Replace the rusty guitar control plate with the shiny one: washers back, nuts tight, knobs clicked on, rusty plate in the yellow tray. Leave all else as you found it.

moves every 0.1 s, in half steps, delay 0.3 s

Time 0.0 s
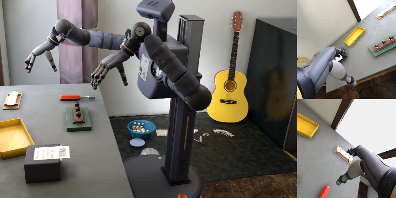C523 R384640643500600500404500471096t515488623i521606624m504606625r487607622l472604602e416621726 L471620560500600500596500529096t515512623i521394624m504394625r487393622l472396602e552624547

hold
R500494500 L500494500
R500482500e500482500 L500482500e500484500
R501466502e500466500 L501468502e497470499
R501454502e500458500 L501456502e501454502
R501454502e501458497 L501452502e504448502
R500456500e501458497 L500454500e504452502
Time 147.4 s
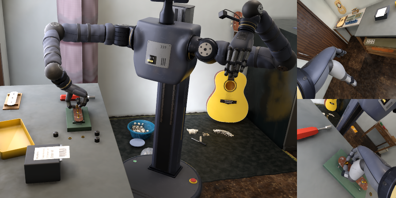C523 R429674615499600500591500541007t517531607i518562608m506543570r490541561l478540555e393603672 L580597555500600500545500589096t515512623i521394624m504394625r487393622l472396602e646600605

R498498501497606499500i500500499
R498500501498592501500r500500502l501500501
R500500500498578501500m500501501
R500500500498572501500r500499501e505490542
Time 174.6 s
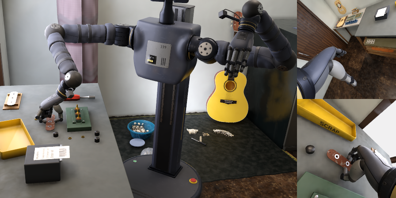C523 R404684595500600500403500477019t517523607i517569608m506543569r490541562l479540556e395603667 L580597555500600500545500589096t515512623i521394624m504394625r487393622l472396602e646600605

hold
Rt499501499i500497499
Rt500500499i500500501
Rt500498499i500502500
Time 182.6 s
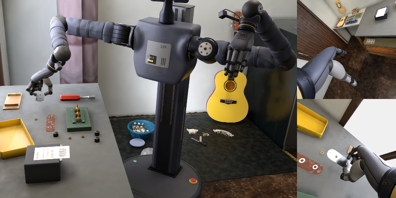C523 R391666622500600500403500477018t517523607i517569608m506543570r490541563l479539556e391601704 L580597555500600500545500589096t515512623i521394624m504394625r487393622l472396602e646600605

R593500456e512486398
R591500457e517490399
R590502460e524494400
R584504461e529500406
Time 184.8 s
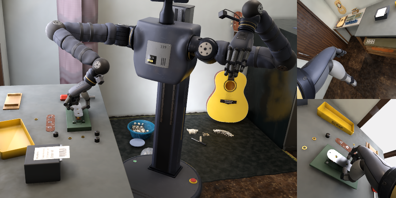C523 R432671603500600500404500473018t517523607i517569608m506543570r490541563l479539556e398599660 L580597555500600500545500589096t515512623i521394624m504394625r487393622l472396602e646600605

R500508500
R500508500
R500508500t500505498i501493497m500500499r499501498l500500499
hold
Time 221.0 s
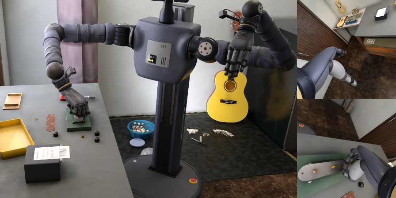C523 R435674592499600500584501446002t518534606i519557607m506545563r490543556l478541551e393602674 L580597556500600500545500589096t515512623i521394624m504394625r487393622l472396602e646601605

R497504499500554500500
R497504499502550499500e502484503
R498504501502550499500e494516513
R498504501500556500500e491542513
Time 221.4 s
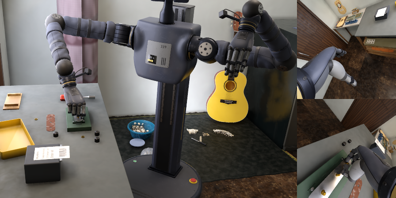C523 R435674592500600500552500415002t518534606i519557608m506545563r490543556l478541551e393594678 L580597556500600500545500589096t515512623i521394624m504394625r487393622l472396602e646600605

R498504501500564500500e490558511
R498504501500570500500
R497504499500580500500
R496504500500594500500
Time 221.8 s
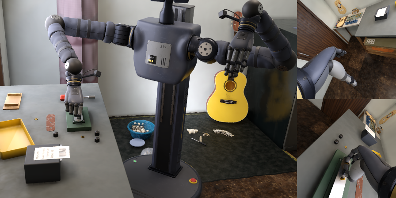C523 R435674592500600501508501400002t518534606i519557608m506545563r490543556l478541551e392599680 L580597556500600500545500589096t515512623i521394624m504394625r487393622l472396602e646600605

R496504500500604500500
R497502502501606502500e533512406
R497502502501608502500
R498504501501608502500e544518409
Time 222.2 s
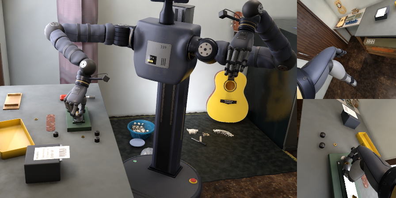C523 R435674592501600500451501413002t518534606i519557608m506545563r490543556l478541551e393603674 L580597556500600500545500589096t515512623i521394624m504394625r487393622l472396602e646600605

R498504501503608501500e547510416
R499504503503608501500e550482426
R499504503503608501500e553454431
R499504503502608499500e554444440
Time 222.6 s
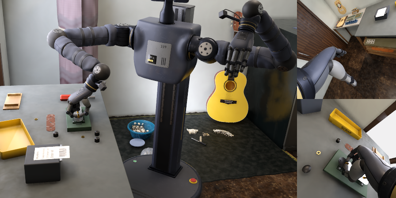C523 R434674592501600499401500486002t518534606i519557608m506545563r490543556l478541551e403607650 L580597556500600500545500589096t515512623i521394624m504394625r487393622l472396602e646601605

R499502503500580500500e541456460
R498502501502534499500
R498502501502508499500
hold
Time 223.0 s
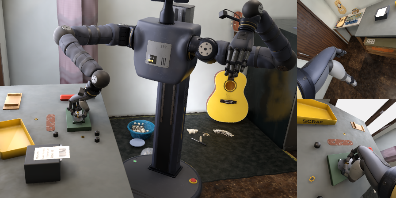C523 R434674592499600499417500556002t518534606i519557608m506545563r490543556l478541551e413597638 L581597555500600500545500589096t515512623i521394624m504394625r487393622l472396602e646601605

Rt500506498
R501502502502496499500t500503499i501497498
R501502502502490499500t500499500i500501500
R501502502500462500500t500498500i500502500
R499500503500422500500t500496500i500503500
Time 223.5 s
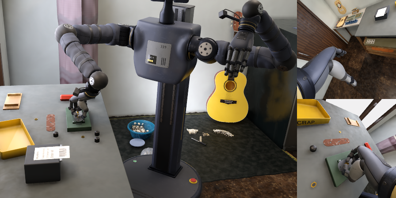C523 R434674592500600500420500559002t518534606i519557608m506545563r490543556l478541551e414596637 L580597556500600500545500589096t515512623i521394624m504394625r487393622l472396602e646600605

R498498501499398498500e474470538
R499498498499392498500t500499500i499503500m500500502r500499501l500499501
R499500498500392500500t500501500i499503500m500499506r500500503l500499504e462474559
R499500498500394500500m500498507r500499504l500499503
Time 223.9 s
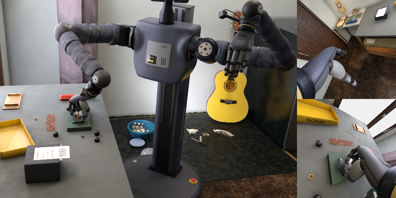C523 R434674593500600500405500531005t518532606i519558608m506545563r490543556l478541551e412594640 L580597555500600500545500589096t515512623i521394624m504394625r487393622l472396602e646600605

R500500500500394500500m500499507r500499503l501499506e446504591
R500500500499392498500m500500505r500497504e445528603
R499498498499394498500r500498504e453530603
R499498498500400500500m500500502l500500502
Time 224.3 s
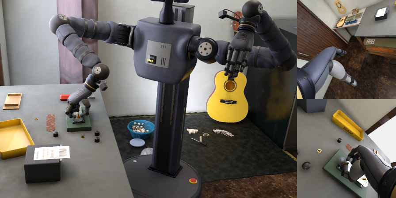C523 R434674592500600500413500451007t518531606i518562608m506543568r490543559l478540554e403589653 L580597555500600500545500589096t515512623i521394624m504394625r487393622l472396602e646601605

R499500498499412498500m500500502r500500502
R498500497499430498500r500500502e496480528
R499500498499446498500m500501501
R501500497499450498500r500500502
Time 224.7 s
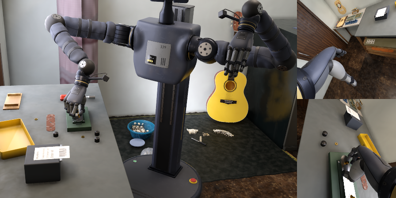C523 R435674592499600501483501401006t518531606i518562608m506543573r490540564l479539559e393592676 L580597556500600500545500589096t515512623i521394624m504394625r487393622l472396602e646600605

R499500498500452500500
R496498498500454500500t499500500e502496496
R499498498500456500500e491532508
R500502500500456500500
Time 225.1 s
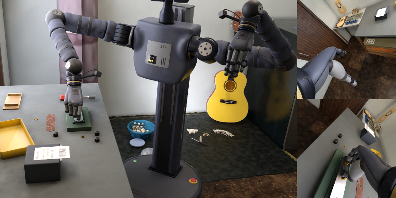C523 R435674592500600501522501402006t518532606i518562608m506543574r490540565l479539559e394588677 L580597556500600500545500589096t515512623i521394624m504394625r487393622l472396602e646601605

R498502501500456500500
R501500502500452500500
R503500501499438498500
R503500501499424498500e505538466
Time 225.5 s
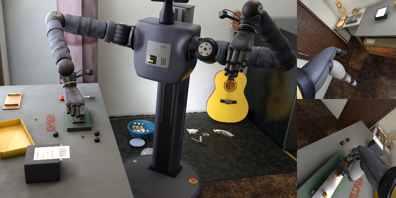C523 R434674592500600501557501418006t517532606i518562608m506544574r490540566l479539559e393594677 L580597556500600500545500589096t515512623i521394624m504394625r487393622l472396602e646600605

R500500500500412500500
R502500499498400501500
R503500501500392500500e532520416
R501500502500392500500
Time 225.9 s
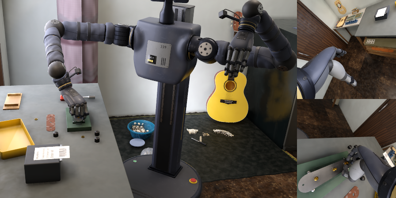C523 R435674592500600501586500448006t517532606i518562608m506544574r490540566l479539559e393601674 L580597556500600500545500589096t515512623i521394624m504394625r487393622l472396602e646600605

R501500502500392500500e547504414
R500502504501390502500
R499498503499390503500e550494429
R498500501499392503500
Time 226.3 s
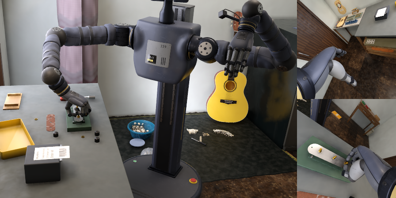C523 R435674592501600500594499534006t517532606i518562608m506544574r490540566l479539559e402606652 L580597555500600500545500589096t515512623i521394624m504394625r487393622l472396602e646601605

R497500502500392504500e541484453
R497500502499392503500
R498498501499416503500e521480480
R498500501499460503500
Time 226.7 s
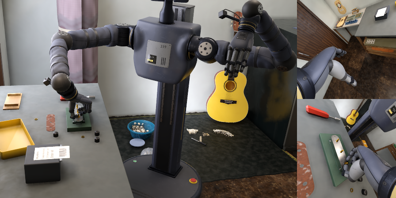C523 R435674592501600500538500592006t517532606i518562608m506544574r490540566l479539559e412605639 L580597555500600500545500589096t515512623i521394624m504394625r487393622l472396602e646601605

R497500499
hold
hold
R500500500500504500500t500505500i500495500
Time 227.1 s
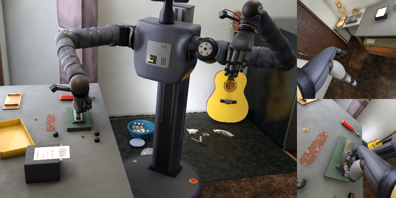C523 R435674593500600500490500600006t517532606i518562608m506544574r490540566l479539559e414603636 L580597556500600500545500589096t515512623i521394624m504394625r487393622l472396602e646601605

R500500500500508500500
R500500500500512500500
R499500503500514500500t500498500i500495500
R499502503500518500500t500498499i500499499
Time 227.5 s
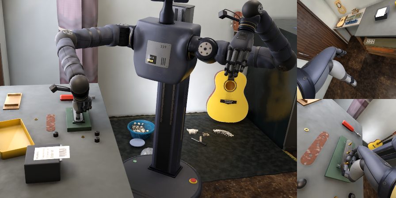C523 R435674593500600500491500600005t517533606i518562608m506544574r490540566l479539559e414603636 L580597555500600500545500589096t515512623i521394624m504394625r487393622l472396602e646601605

R500502500500526500500t501501498i501497498m500500499r500500498l500500499
R500500500500544500500t501503498m500500497r500500497l500500498
R499500498500564500500t501504499i501497499e485504517
R499500498500584500500i500496498m500500497r500500497l501500498
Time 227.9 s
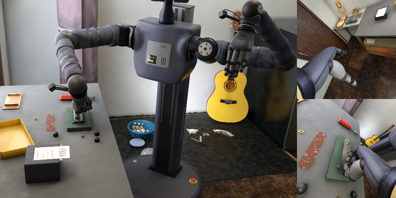C523 R435674593500600500505500600002t517533606i518557608m506544574r490540566l479539559e413604637 L580597556500600500545500589096t515512623i521394624m504394625r487393622l472396602e646601605

R499500498500600500500t500505499i500495498m500500497r500500497l501501498
R499500498499606498500t501505498i501493497m500500497l501501498e454506562
R499500498499608498500t500506498m500500497r500500497l500500498
R499502498500610500500t501506497m500500497r500500497l500500498e452494582 Le500502500
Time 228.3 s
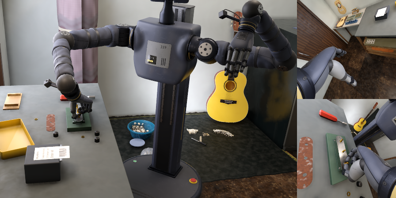C523 R435674592499600500548500588001t518534606i519557608m506544571r490540563l479540557e410605641 L580597555500600500545500589096t515512623i521394624m504394625r487393622l472396602e646600605

R497502499500610500500m500500497l500500498
R497502499498608501500m500500497r500501498l500501498e461488588
R497502499498606501500
R497502499499596498500m500501497r499501498l500501498e480470569
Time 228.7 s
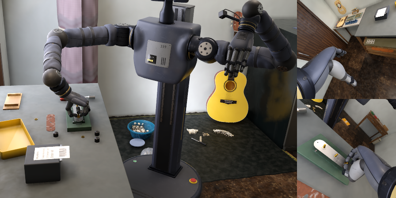C523 R435674592500600501599500514001t518535606i519557608m507544567r491540559l479540554e397605661 L580597556500600500545500589096t515512623i521394624m504394625r487393622l472396602e646601605

R496502500499584498500
R497502499498574501500
R497502499498562501500r500502499
R498502501500552500500
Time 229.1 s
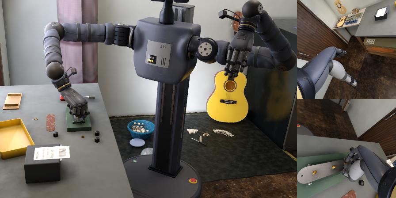C523 R435674592500600501581500442001t518535606i519557608m507544564r490541557l478541552e393599676 L580597556500600500545500589096t515512623i521394624m504394625r487393622l472396602e646600605

R498502501500548500500
R498502501500548500500e503486501
R499502503502552499500e491530513
R499502503502560499500e489554512
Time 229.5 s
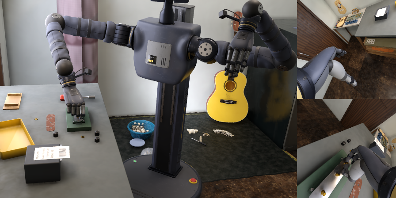C523 R435674592500600500547500412002t518534606i519557608m507545563r490542556l478542551e394590677 L580597556500600500545500589096t515512623i521394624m504394625r487393622l472396602e646600605

R498502501500564500500e492562505
R498502501498570501500e496562493
R497502502500586500500
R497502502500600500500
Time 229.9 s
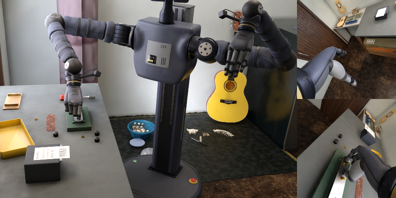C523 R434674592500600501507501400002t518534606i519557608m507545563r490543556l478541551e392599680 L580597556500600500545500589096t515512623i521394624m504394625r487393622l472396602e646601605

R499500503500608500500
R499502503500610500500e537510401
R499502503502608499500e543504402
R501502502503608501500e549508408
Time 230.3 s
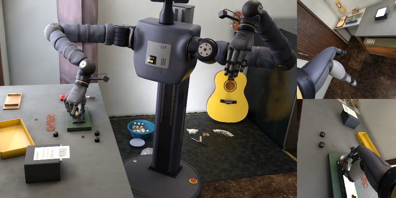C523 R434674592500600500451500413002t518534606i519557608m507545563r490543556l478541551e393605672 L580597556500600500545500589096t515512623i521394624m504394625r487393622l472396602e646600605

R501502502503610501500e551488416 Le500502500
R501502502502610499500e553458427
R501502502502608499500e557442433
R501500502503596501500e549450450
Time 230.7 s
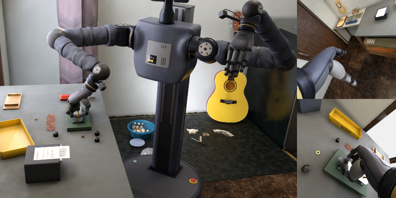C523 R434674593500600499401500487002t518534606i519557608m507545563r490543556l478541551e405606648 L580597556500600500545500589096t515512623i521394624m504394625r487393622l472396602e646601605

R500500500502554499500
R500500500499516498500
hold
hold
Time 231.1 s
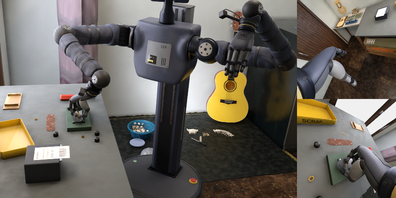C523 R435674593499600500415500553002t518534606i519557608m507545563r490543556l478541551e413597638 L581597555500600500545500589096t515512623i521394624m504394625r487393622l472396602e646600605

R500502500502494499500t500504498i501496497e503492498
R500502500502482499500t500501500i500499500
R497502499500446500500t500499500i500501500
R497502499500410500500t500497500i500503500
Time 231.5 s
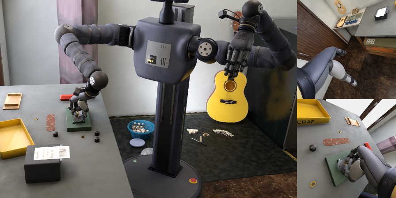C523 R435674593500600500419500559002t518534606i519557608m507545563r490543556l478541551e414596638 L580597556500600500545500589096t515512623i521394624m504394625r487393622l472396602e646600605

R497500499500396500500t500496500i500504500e470470542
R497500499500394500500
R500500500500392500500t500499500i499503500m500500501r500500501l500500501e457474567
R502500499499392498500t500501500m500499505r500500503e450496581
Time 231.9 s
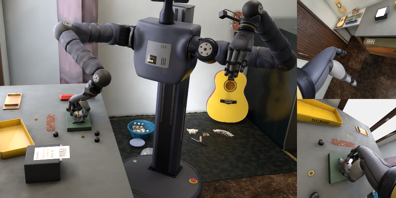C523 R434674593500600500401500513005t518532606i519559608m507545563r490543556l478541551e410591644 L580597555500600500545500589096t515512623i521394624m504394625r487393622l472396602e646601605

R502498499499392498500m500499506r500499503l500498505
R500500500500394500500m500500506r500498507l500499503e448530601
R499500498500398500500t500501500m500500506l501497504
R499500498499402498500m500500505r500500504l501499503
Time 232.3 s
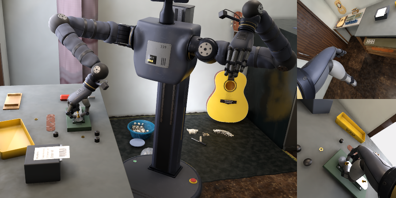C523 R434674592500600501423501436008t518531606i518562608m507544566r490542558l478541552e399590660 L580597555500600500545500589096t515512623i521394624m504394625r487393622l472396602e646601605

R499498498499418498500m500500502r500500502l501499503
R498498497499438498500m500500502r500500502e499478522
R499500498499450498500l500500502
R500500500499452498500
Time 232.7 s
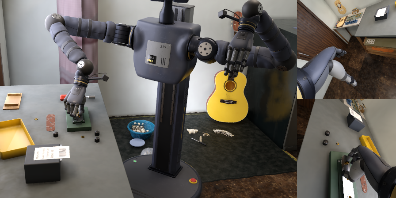C523 R434674592499600501490501401007t518532606i518562608m507544573r490541564l479539557e393592676 L580597556500600500545500589096t515512623i521394624m504394625r487393622l472396602e646601605

R499500498500454500500
R496500498500456500500e499502498
R499500498500458500500
R500500500500458500500
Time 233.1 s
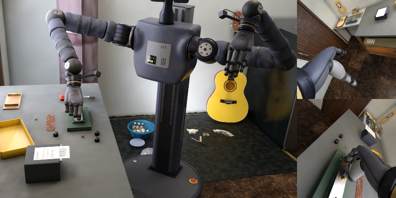C523 R435674592500600501525500403006t518533606i518562608m507544574r490541566l479539559e394587677 L580597555500600500545500589096t515512623i521394624m504394625r487393622l472396602e646600605

R501500502500458500500
R501500502500452500500
R500500500500436500500
R500500500499422498500
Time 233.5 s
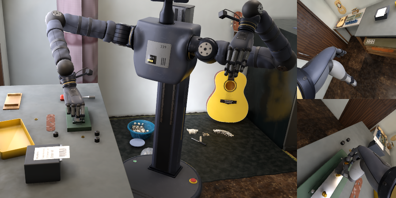C523 R434674592500600501558501418006t518532606i518562608m507544574r490541566l479539559e393594677 L580597556500600500545500589096t515512623i521394624m504394625r487393622l472396602e646601605

R503500501499410498500e514530444
R503500501500400500500
R503500501500394500500
R503502501500392500500e542510410
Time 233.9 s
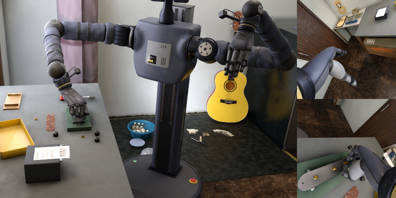C523 R435674592500600500587500450006t518532606i518562608m507544574r490541566l479539559e393602673 L580597556500600500545500589096t515512623i521394624m504394625r487393622l472396602e646601605

R501500502499390503500
R499500503499390503500e550498421
R499502503501392502500
R498500501499392503500e546488442
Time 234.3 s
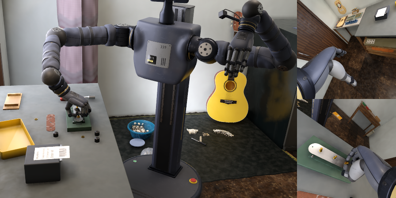C523 R435674592501600500593499536006t518532606i518562608m507544574r490541566l479539559e402606651 L580597555500600500545500589096t515512623i521394624m504394625r487393622l472396602e646600605

R497500502499392503500
R497500502500392504500
R498500501499420503500e521482480
R497498499499464503500
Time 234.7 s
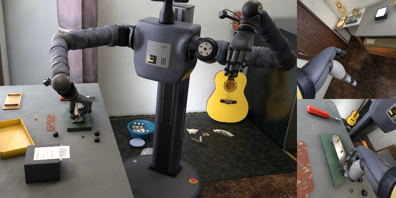C523 R435674592502600500546500589006t518532606i518562608m507544574r490541566l479539559e410605641 L580597555500600500545500589096t515512623i521394624m504394625r487393622l472396602e646601605

hold
hold
Ri500499500
R500500500500504500500t500504500i501495500
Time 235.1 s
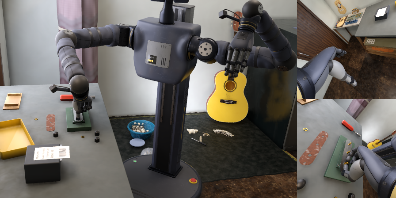C523 R435674593501600500490500600006t518532606i518562608m507544574r490541566l479539559e414602636 L580597555500600500545500589096t515512623i521394624m504394625r487393622l472396602e646600605

R500500500500508500500
R500500500500510500500t500504500i501495500
R500500500500514500500t499498500i500495500
R501502502500520500500t500498499i500499499
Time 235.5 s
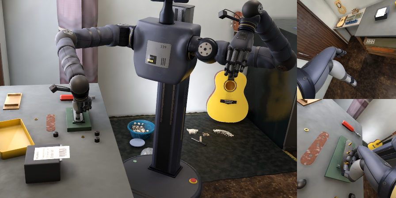C523 R435674593500600500492500600003t518534606i518560608m507544574r490541566l479539559e414602636 L580597556500600500545500589096t515512623i521394624m504394625r487393622l472396602e646600605

R500502500500528500500t500501498i500497498m500500499r500500499l500500499
R499500498500544500500t501505498i501496497m500500497r500500497l501500498
R499500498500562500500t501506498i501494497l501500497e482506521
R501500497498584501500m500500497r500500497
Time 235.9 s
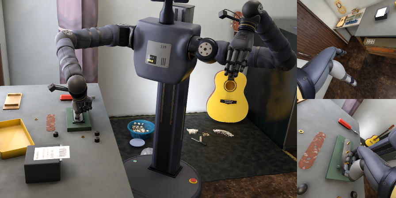C523 R435674593500600500503500600002t517533606i519557609m507544574r490541566l479539559e414603637 L580597556500600500545500589096t515512623i521394624m504394625r487393622l472396602e646601605

R499502498498600501500t500506497i501493496m500500497r500500497l501500497e462508548
R499502498499606498500m500500497
R499500498499608498500m500500497r500500497l500501498e450500571 Le501500502
R499500498500608500500m500500497r500500497l500500498
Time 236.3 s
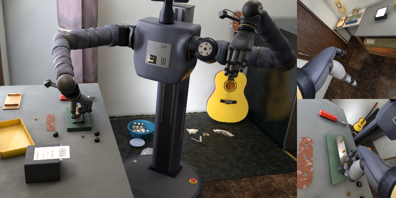C523 R435674592499600500548500588001t518534606i519557608m507544571r490540563l479539557e410605641 L580597555500600500545500589096t515512623i521394624m504394625r487393622l472396602e646601605

R499500498500608500500e455492587
R496500498499608498500m500500497r500501497l500501498
R496500498497606499500e468478588
R497500499498596501500
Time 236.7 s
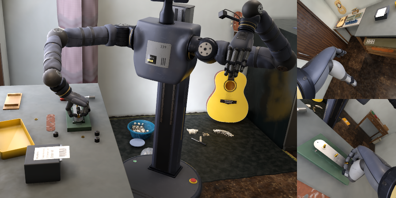C523 R435674592499600501597501525001t518534606i518557608m507544567r490540560l479539554e400606656 L580597556500600500545500589096t515512623i521394624m504394625r487393622l472396602e646601605

R497500499500584500500m500501498r499501499l500501499e489464550
R497502499500574500500
R497500499498562501500e504448514
R497500499498552501500t500506498r500501499l500501499
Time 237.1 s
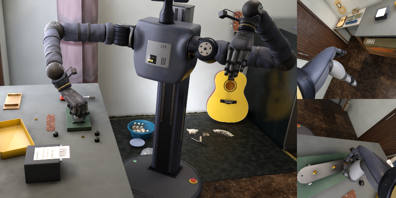C523 R435674592499600501586501448001t518534606i518557608m507544564r491541557l479540552e393601673 L580597556500600500545500589096t515512623i521394624m504394625r487393622l472396602e646601605

R498500501500546500500e507464500
R498500501502546499500e500494504
R498502501502550499500e493522511
R498502501500558500500e488546515
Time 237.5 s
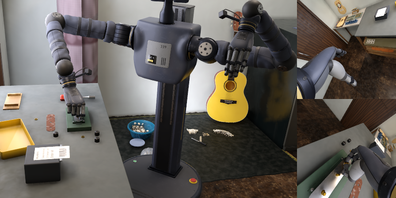C523 R435674592499600500551501414002t518534606i518557608m507545563r490542556l478541551e393591677 L580597556500600500545500589096t515512623i521394624m504394625r487393622l472396602e646601605

R498502501500562500500e489558509
R498502501500566500500e493558497
R497502502500582500500
R497502502500598500500
